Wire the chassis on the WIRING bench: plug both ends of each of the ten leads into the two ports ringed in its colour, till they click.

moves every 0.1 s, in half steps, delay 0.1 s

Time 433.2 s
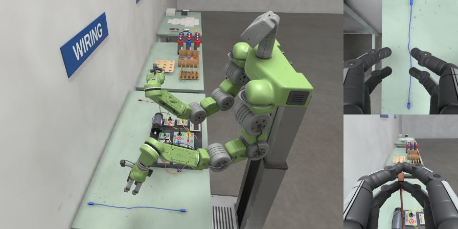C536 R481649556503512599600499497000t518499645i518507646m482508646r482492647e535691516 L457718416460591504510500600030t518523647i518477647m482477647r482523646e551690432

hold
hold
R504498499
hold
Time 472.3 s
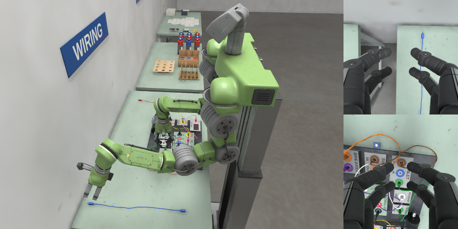C536 R491731498501600493400500495020t518482647i518518647m482518647r482482647e563681527 L420707402460591504510500600030t518523647i518477647m482477647r482523646e514679418

B504469500
B505459500
B506451500
B507444500
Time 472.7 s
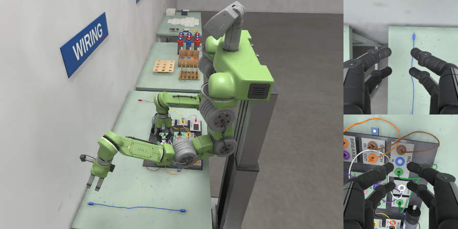C536 R490731509501600493400500495020t518482647i518518647m482518647r482482647e562681538 L420707413460591504510500600030t518523647i518477647m482477647r482523646e514679430

B507440500
R502498498 B507438500
B507438500
B507440500
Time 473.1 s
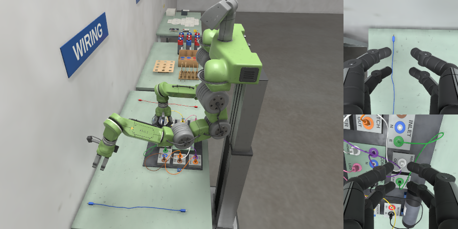C536 R489731539501600492400500495020t518482647i518518647m482518647r482482647e562681564 L419706443460591504510500600030t518523647i518477647m482477647r482523646e513679455

B507445499
B506452499
B505460500
B504469500
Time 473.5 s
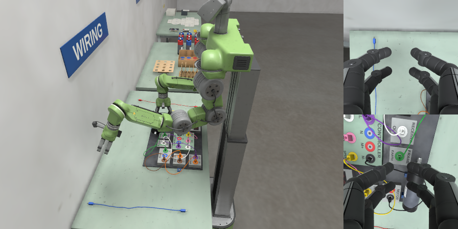C536 R489732563501600492400500495020t518482647i518518647m482518647r482482647e561681588 L418706467460591503510501600030t518523647i518477647m482477647r482523646e512679479

B503480500
B501491500
hold
hold
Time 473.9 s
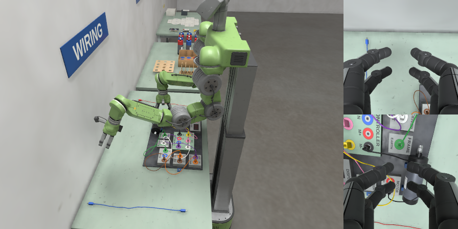C536 R489732570501600492400500495020t518482647i518518647m482518647r482482647e561680598 L418706474460591503510501600030t518523647i518477647m482477647r482523646e512679489

L503500496
hold
hold
hold
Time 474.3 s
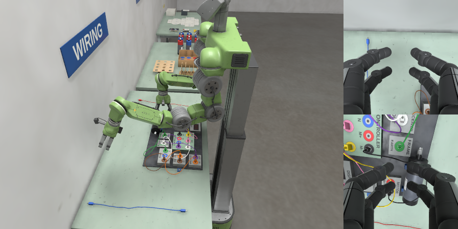C536 R489731568501600493400500495020t518482647i518518647m482518647r482482647e561681597 L418707473460591504510500600030t518523647i518477647m482477647r482523646e512679488

hold
hold
hold
R471494505500512500500t500498500i500502500m500502500r500498500e474508489
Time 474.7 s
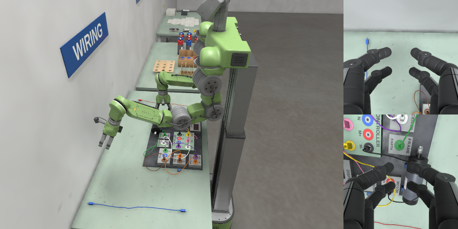C536 R489731569501600492400500495020t518482647i518518647m482518647r482482647e561681597 L418706474460591504510500600030t518523647i518477647m482477647r482523646e512679488

R436488517500524502500t500495500i500505500m500505500r500495500
R408488534500536502500
R396492548500544502500
R397500564502548500500
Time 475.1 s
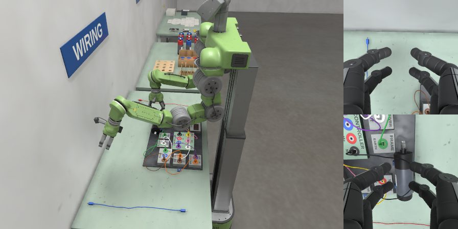C536 R474730574499600492401500515029t518478647i518522647m482522647r482478647e551682594 L418706473460591504510500600030t518523647i518477647m482477647r482523646e512680488

R405508576500550502500
R413514586497550506500
R422518593493550507500
R433522599485550514500
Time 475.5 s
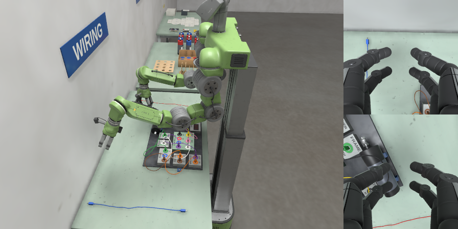C536 R453732590496600491413501549030t518477647i518523647m482523647r482478647e534681594 L418707473460591504510500600030t518523647i518477647m482477647r482523646e512680488

R443524601480548521500
R455526601477546526500
R461528601476544530500
R467530600478542533500
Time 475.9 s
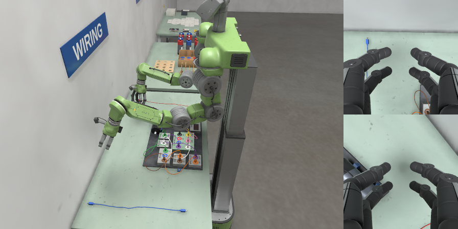C536 R441737611477595480435501576030t518477647i518523647m482523647r482478647e528684601 L418707473460591504510500600030t518523647i518477647m482477647r482523646e512680488

R473530601481542535500
R482532600483542538500
R486534597485540540500
R492538598486540540500
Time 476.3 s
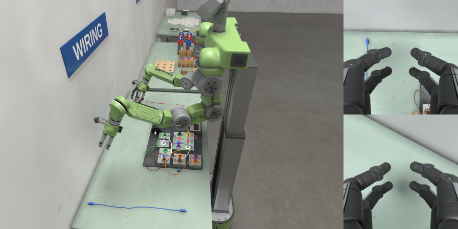C536 R434743632448583477460501592030t518477647i518523647m482523647r482478647e532690606 L418706473460591504510500600030t518523647i518477647m482477647r482523646e512680488

R498540597490540543500
R505540596494540544500
R513542596496540542500
R519542595499540540500
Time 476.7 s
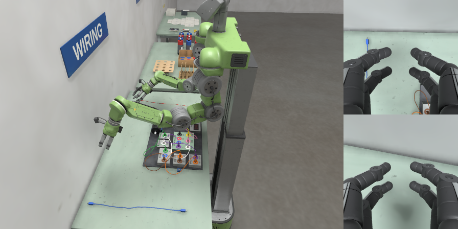C536 R432751654422562490487500599030t518477647i518523647m482523647r482478647e537698608 L418706473460591504510500600030t518523647i518477647m482477647r482523646e512680488

R526544590501538539500
R532542581504536535500
R536540572504532531500
R529530550504522521500
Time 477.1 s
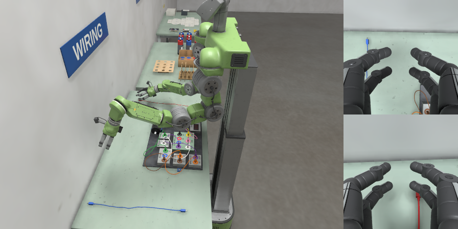C536 R437759673409539512513501599030t518477647i518523647m482523647r482478647e540705610 L418706473460591504510500600030t518523647i518477647m482477647r482523646e512680488

R521518528504514511500
R512506512
R506500503502502502500
R502498498
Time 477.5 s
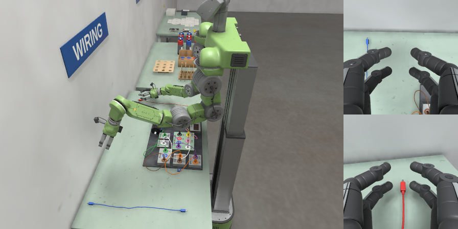C536 R440762679407531520521500598030t518477647i518523647m482523647r482478647e540709611 L418706474460591504510500600030t518523647i518477647m482477647r482523646e512680488

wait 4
R500498498
hold
hold
hold
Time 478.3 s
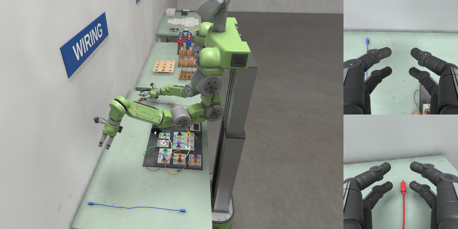C536 R440762679407531520521500598030t518477647i518523647m482523647r482478647e540709611 L418706473460591504510500600030t518523647i518477647m482477647r482523646e512680488

R499516504t500505500i500494500m500495500r500506500
R496534509
R497538508t500505500i500494500m500495500
R499532504t500504499i500494498m500494498r500506498
